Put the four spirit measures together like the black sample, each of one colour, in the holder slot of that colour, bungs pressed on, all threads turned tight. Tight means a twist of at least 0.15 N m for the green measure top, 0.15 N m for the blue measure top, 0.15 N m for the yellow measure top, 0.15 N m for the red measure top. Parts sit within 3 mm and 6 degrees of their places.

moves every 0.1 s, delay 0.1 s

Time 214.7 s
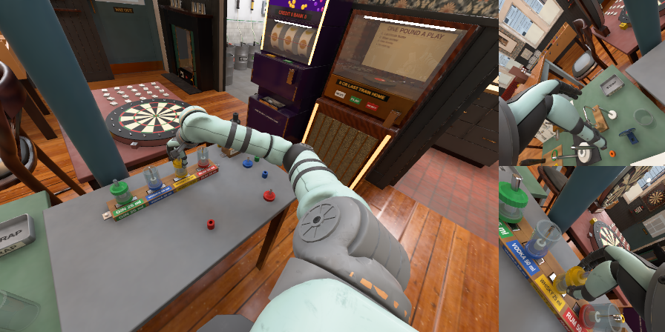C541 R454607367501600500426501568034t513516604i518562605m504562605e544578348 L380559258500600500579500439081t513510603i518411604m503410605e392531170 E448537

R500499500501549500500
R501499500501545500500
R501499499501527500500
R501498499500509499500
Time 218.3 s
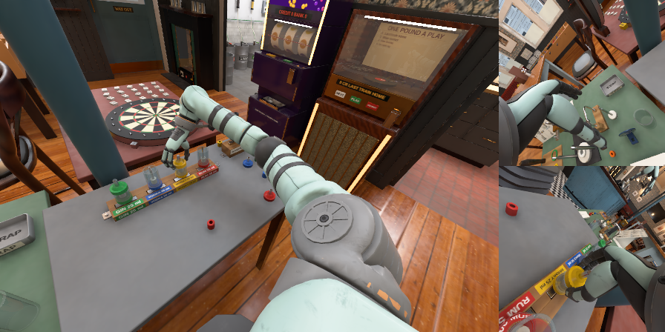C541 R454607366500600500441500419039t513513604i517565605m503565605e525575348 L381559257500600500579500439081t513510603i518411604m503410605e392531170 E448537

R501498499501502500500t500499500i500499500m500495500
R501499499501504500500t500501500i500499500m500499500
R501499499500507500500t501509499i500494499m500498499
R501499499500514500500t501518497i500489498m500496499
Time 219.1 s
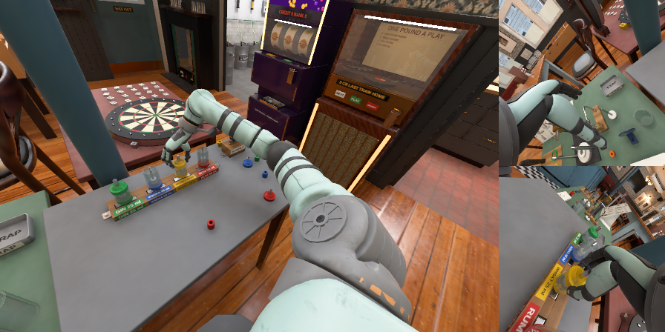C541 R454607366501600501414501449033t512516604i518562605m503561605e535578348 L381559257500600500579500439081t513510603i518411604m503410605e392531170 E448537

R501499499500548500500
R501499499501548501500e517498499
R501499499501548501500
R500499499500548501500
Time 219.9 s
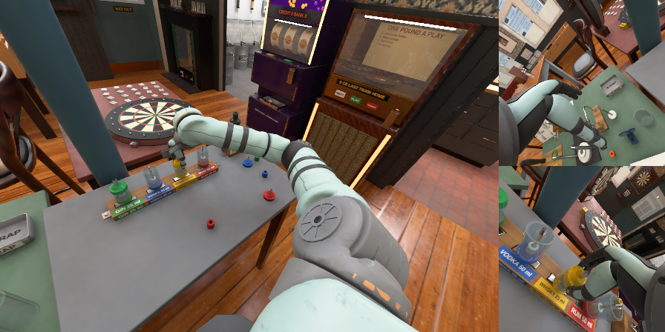C541 R454607366500600499440501580033t513515604i518562605m504561605e542577348 L380559258500600500579500439081t513510603i518411604m503410605e392531170 E448537

R501498500501545499500
R501498500501527499500
R500498499501510499500
R501498499
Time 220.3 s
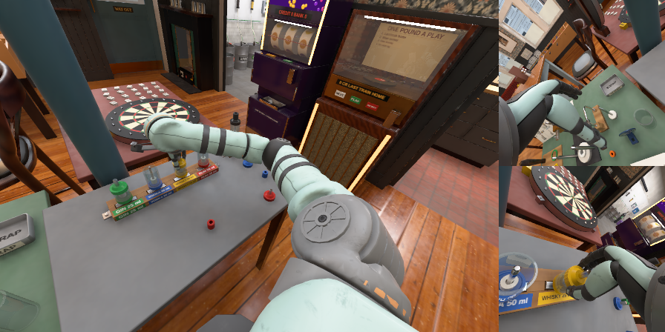C541 R454607367500600500496500600033t513515604i518562605m504561605e530576348 L380559258500600500579500439081t513510603i518411604m503410605e392531170 E448537

hold
hold
hold
R501498499500499500500t501512498i499492499m500496499
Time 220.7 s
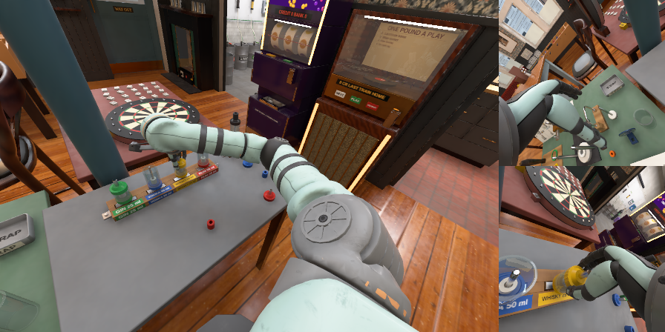C541 R454607367500600500498500600033t513515604i518562605m504561605e528576348 L380559257500600500579500439081t513510603i518411604m503410605e392531170 E448537

R501498499500498500500t500501500i500499500m500499500
R501498499500497500500t500499500i500501500m500501500
R501498499500494500500t500498500i500501500m500502500
R501498499500487500500t500499500i500502500m500502500
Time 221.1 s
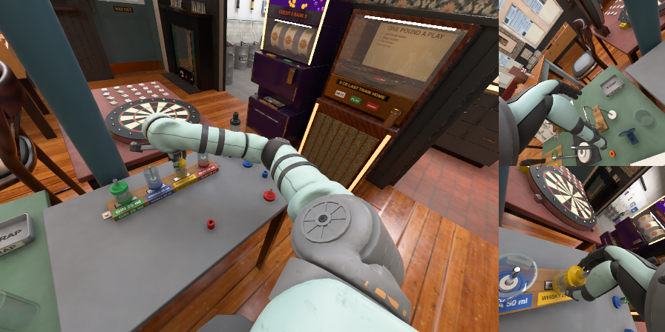C541 R454607367500600500494500600037t513513605i518563605m503562606e529576348 L381559257500600500579500439081t513510603i518411604m503410605e392531170 E448537

R500498499500479500500t500498500i500502500m500503500
R501499499500467500500t500495500i500506500m500507500
R502499499500456500500t500496500i500505500m500506500
R501498499500451501500t500498500
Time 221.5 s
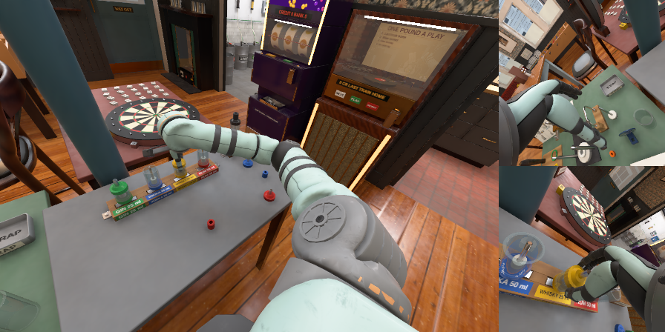C541 R454607366501600500455501589044t513510605i518567606m503567606e536578348 L381559257500600500579500439081t513510603i518411604m503410605e392531170 E448537

R501497500499451501500
R501498500499451501500
R500499499499450501500e503505498
R501498500500451500500
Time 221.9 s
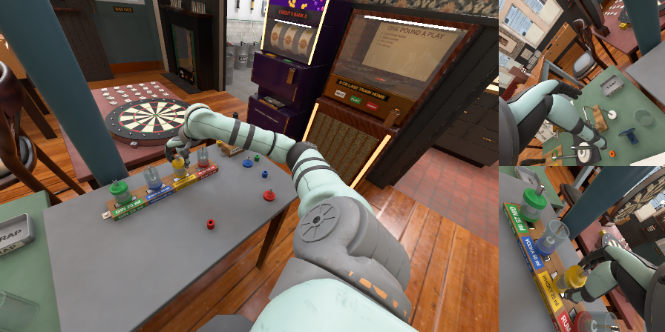C541 R454607366501600500406501534048t513509605i518569606m503569606e547577348 L380559258500600500579500439081t513510603i518411604m503410605e392531170 E448537

R501498499500451500500
R500498499499451500500e471504501
R500498499499451500500
R500498498499451500500
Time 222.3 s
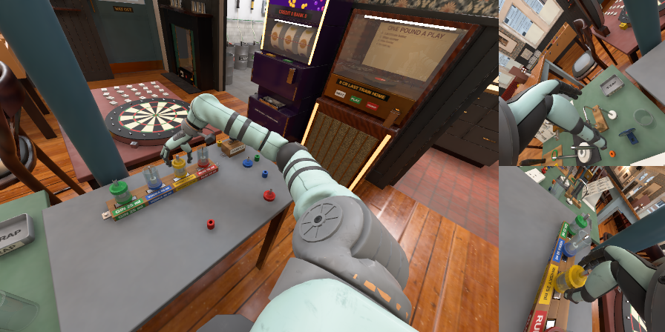C541 R454607366501600500408501460048t513509605i518569606m503569606e540578348 L380559257500600500579500439081t513510603i518411604m503410605e392531170 E448537

R501498498500454500500
R501498498501471500500
R501498499501490499500
R501498499
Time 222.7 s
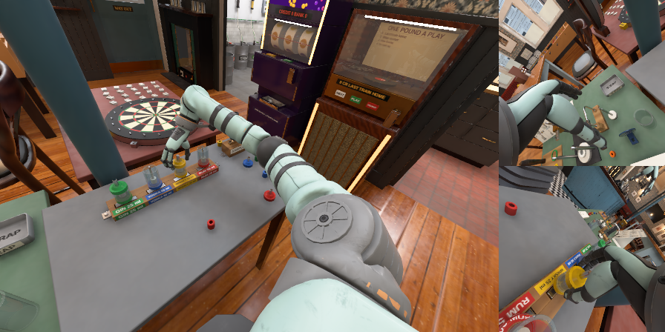C541 R454607366499600500442500419048t513509605i518569606m503569606e526575348 L381559257500600500579500439081t513510603i518411604m503410605e392531170 E448537

hold
Rt500504500i500497500m500497500
R500498498t500506500i500495500m500495500
R499498498500501500500m500495500
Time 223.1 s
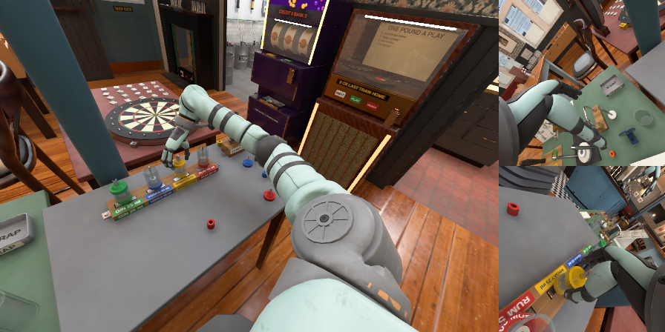C541 R454606366500600501442501419045t513511605i518568606m503568606e525575348 L381559257500600500579500439081t513510603i518411604m503410605e392531170 E448537

Rt499505500i500495500m500494500
R501499498500501500500t499499500i500494500m500494500
R501499498500502500500m500494500
R501499499500503500500m500500499
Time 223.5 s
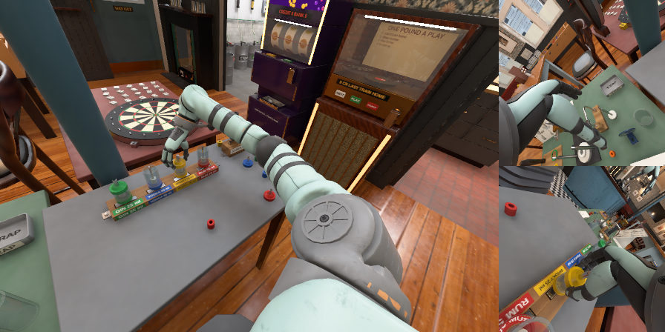C541 R454606366500600500441501420037t513513605i518562606m503562606e525575348 L381559257500600500579500439081t513510603i518411604m503410605e392531170 E448537

R501499500500504500500t501510499i499497499m500498499
R500499500500507500500t502519496i499493498m500497498
R500499499500515500500t502521496i499491498m500494499
R501499499500523500500t501515497i500491498m500495499
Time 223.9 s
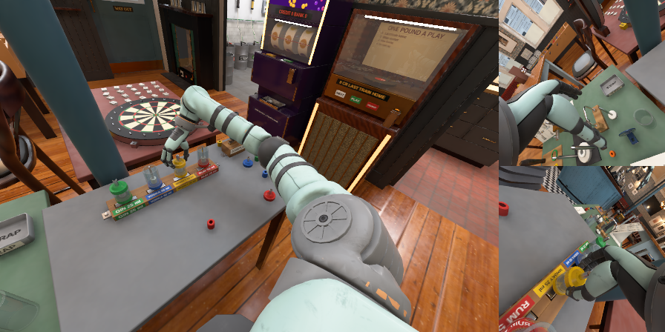C541 R454607366501600500433501426034t513515604i518562605m503561605e527576348 L381559257500600500579500439081t513510603i518411604m503410605e392531170 E448537

R501498499500534500500t501516497i500489498m500494499
R501499499500543500500t501518496i500488497m501493498
R501499499500547501500t502520496i499487497m501492498e531504497
R501498499501548501500t502521495i499486497
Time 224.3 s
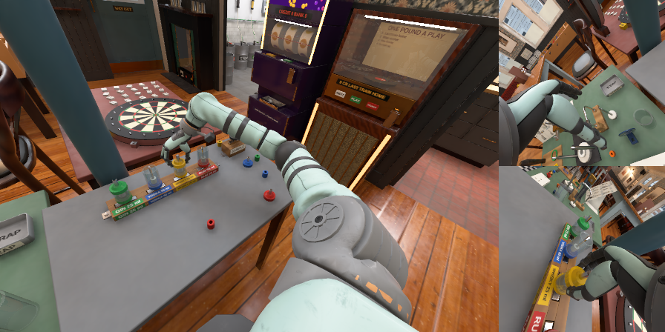C541 R454607366501600500404501473033t512515604i518561605m503561605e539578348 L381559257500600500579500439081t513510603i518411604m503410605e392531170 E448537

R501499499501548500500e516497499
R500499499500548500500
R500499498500548501500
R500499498501548500500
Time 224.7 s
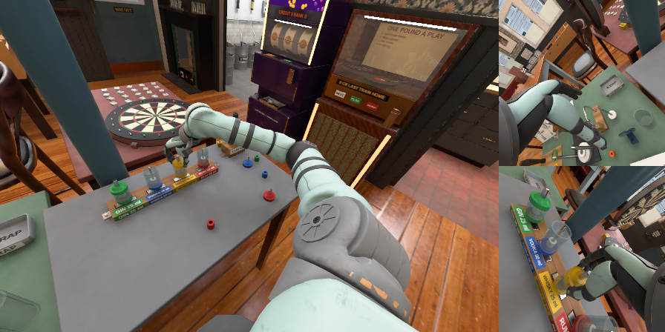C541 R453607366501600499411501545033t512515604i518561605m504561605e546577348 L380559258500600500579500439081t513510603i518411604m503410605e392531170 E448537

R500499499501549500500
R501499500501549500500
R501499499500548499500
R501498499501545499500
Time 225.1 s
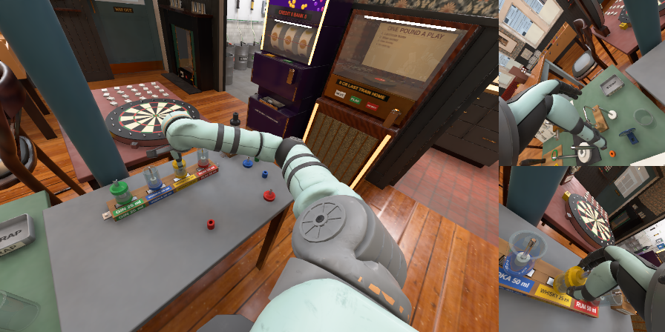C541 R453607366500600499464501593033t512515604i518561605m504561605e538575349 L380559258500600500579500439081t513510603i518411604m503410605e392531170 E448537

R500498499502528499500
R500498499501510499500
Rt503518496i499488497m500493498
Rt504516497i499490498m500494499
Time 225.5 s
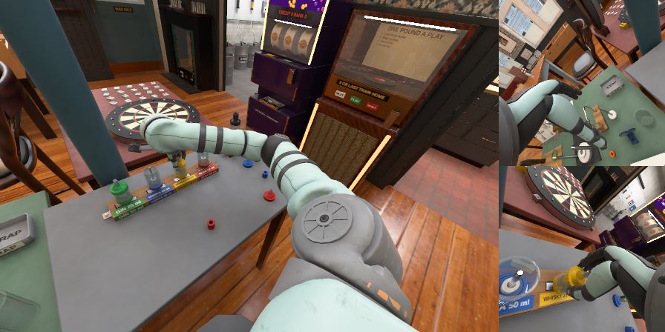C541 R453607366500600500498500600033t512515604i518561605m504561605e529574349 L380559257500600500579500439081t513510603i518411604m503410605e392531170 E448537

Rt503511498i499493498m500496499
R501498499500499500500t500504500i500497500m500499500
R501499499500498500500t498500500i501500500m500501500
R501499499500497500500t498499500i500501500m500501500
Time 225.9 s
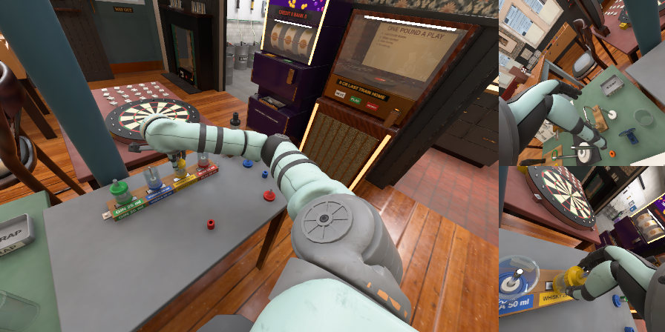C541 R454607366500600500497500600035t513514605i518562606m503562606e528574349 L380559258500600500579500439081t513510603i518411604m503410605e392531170 E448537

R500498499500494500500t499499500i500502500m500502500e502506499
R500498499500487500500t499498500i500502500m500503500
R501499499500479500500t500495500i500506500m500506500
R501498499499467500500m500506500
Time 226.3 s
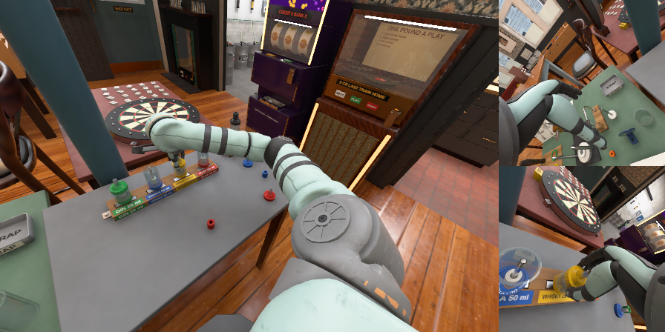C541 R453607366501600500481500598039t512513605i519565606m503565606e531575348 L381559257500600500579500439081t513510603i518411604m503410605e392531170 E448537

R501498499499456500500t500497500i499504500
R501498499500452501500
R501498499500451501500
R501498500499451501500t501500500
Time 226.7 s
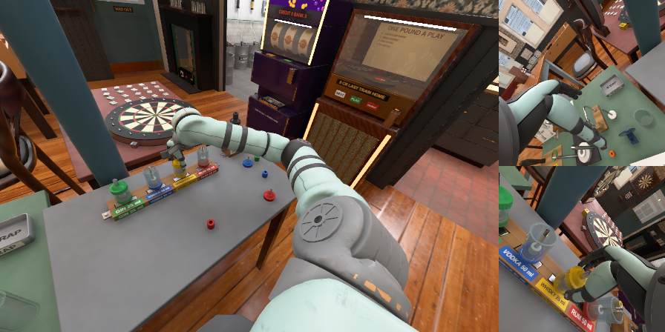C541 R453607366501600500425501566048t512509605i518569606m503570606e543576348 L380559257500600500579500439081t513510603i518411604m503410605e392531170 E448537

R501498500499450501500e504505498
R501498500499450500500
R500498499499451500500
R500498499499451501500
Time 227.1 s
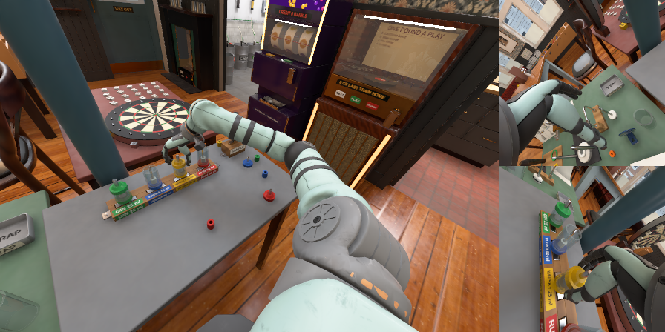C541 R454607366501600500400501496048t513509605i518569606m503570606e545577348 L380559258500600500579500439081t513510603i518411604m503410605e392531170 E448537

R501498499500451501500
R501498498500451500500
R500498498500454499500m500499500
R500498499500471500500
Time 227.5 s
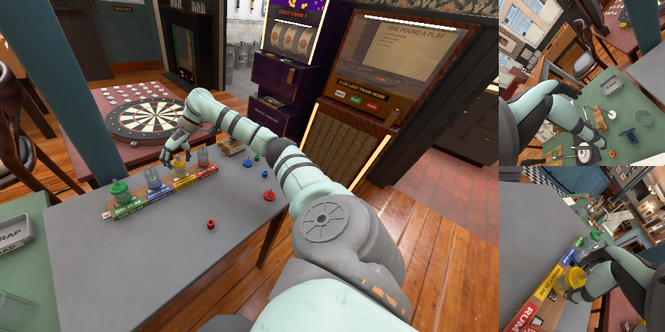C541 R454607366500600500429500429048t513509605i518569606m503570606e532576348 L380559257500600500579500439081t513510603i518411604m503410605e392531170 E448537

hold
R502498499501499499500
R502498499
hold
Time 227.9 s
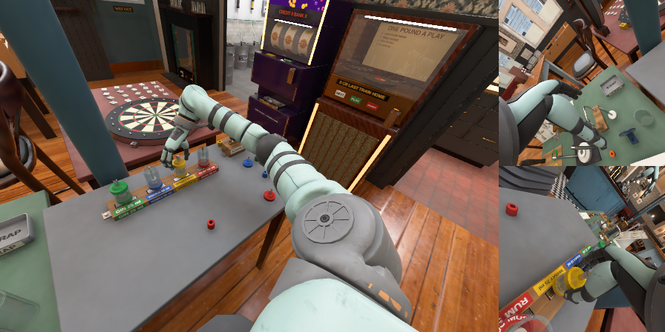C541 R454606366500600500442500418048t513509605i518569606m503569606e525574348 L381559257500600500579500439081t513510603i518411604m503410605e392531170 E448537

hold
R500499499t500505500i500496500m500494500
R500500499
R500500499500501500500i500495500m500494500
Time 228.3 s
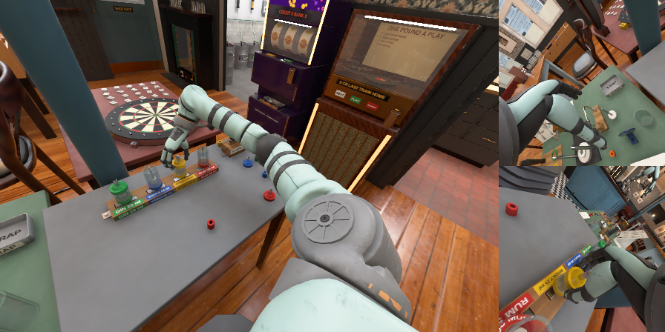C541 R454607366500600500442500418044t513511605i518568606m503566606e525574348 L381559257500600500579500439081t513510603i518411604m503410605e392531170 E448537

R501499499500502500500t500504500i500495500m500494500
R501498499501502500500t500499500i500494500m500494500
R501499499501502500500t500499500i500494500m500499500
R501499499500504500500i500493500m500500499
